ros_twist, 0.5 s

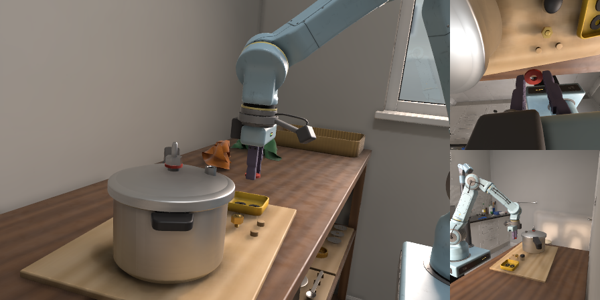R 457 187 147, 1 0 -100, 11 -99 0, 27. Camera 220 852 335, 40 -89 -21, -90 -42 8

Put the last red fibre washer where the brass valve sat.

twist: {linear: {x: 0.049, y: 0.161, z: 0.112}, angular: {x: 0.00, y: 0.00, z: 0.00}}
gripper: {position: 0.021}
